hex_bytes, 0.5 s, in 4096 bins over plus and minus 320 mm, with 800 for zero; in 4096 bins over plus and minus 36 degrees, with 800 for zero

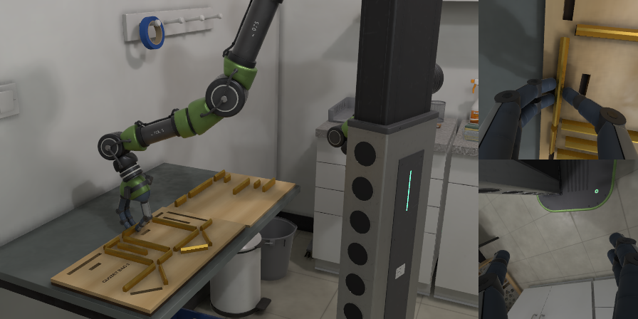R 431 680 1596, 19 96 -20, -65 28 70, 126, tips 0 -75 146, 12 74 147, -12 74 147. L -301 645 1339, -11 99 6, 89 12 -44, 7, tips 0 13 145, 12 -11 146, -12 -11 146. Base. Camera 1484, 0 32 95, 100 1 0

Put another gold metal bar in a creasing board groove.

8008008008008008000008008008008008008008008008008CB7EC76A800800800E3080081D8038007E58018007E4802800800800
